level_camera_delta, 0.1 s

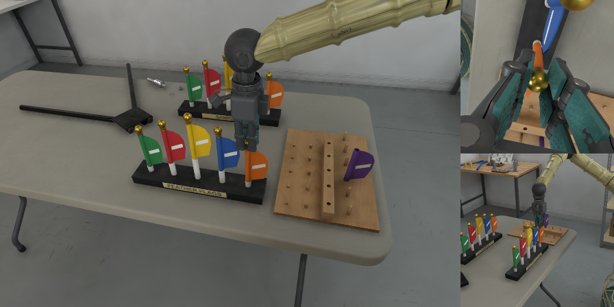R 22 456 559, 1 100 1, 25 -1 97, 18. Camera 1394, -3 66 75, 100 5 0

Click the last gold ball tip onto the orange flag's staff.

R500503500500500500482
